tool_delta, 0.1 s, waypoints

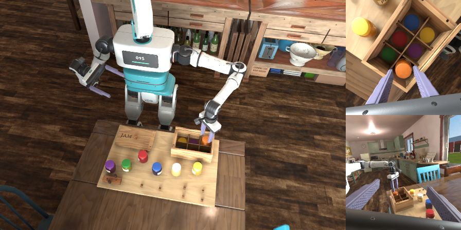R -282 949 944, 88 7 -47, -47 25 -85, 128. L 220 1207 797, 0 100 0, -58 0 82, 54. Base. Camera 1325, 2 79 62, 100 -2 0

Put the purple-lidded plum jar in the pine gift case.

R500500501 L510504492500500500500
